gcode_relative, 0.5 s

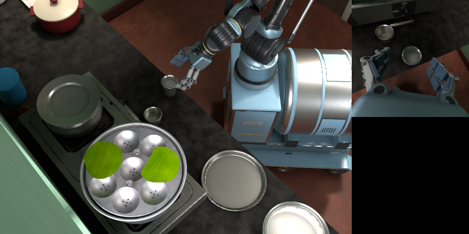R 602 242 118, 63 13 -77, 21 -98 0, 105. Camera 533 1147 1317, 5 -51 -86, -100 -6 -2

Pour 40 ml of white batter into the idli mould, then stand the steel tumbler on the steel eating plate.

G91 G1 X26.4 Y0.9 Z-54.4 A0.0 B0.5 C0.0 S104.9
